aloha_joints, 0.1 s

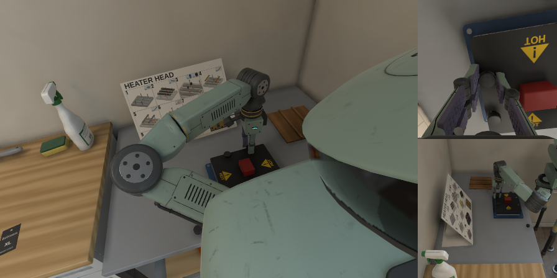R joints -66 112 68 128 59 93 -147, 559 -30 934, 0 0 -100, -99 16 0, 24. Torso joints 579. Base. Camera 107 176 1459, 71 -10 -69, -25 -96 -11
[-1.153, 1.960, 1.187, 2.227, 1.035, 1.615, -2.573, 0.20, 0.579, 0.000, 0.000, 0.000]

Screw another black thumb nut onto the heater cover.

[-1.103, 1.852, 1.147, 2.226, 1.089, 1.716, -2.098, 0.16, 0.579, 0.000, 0.000, 0.000]
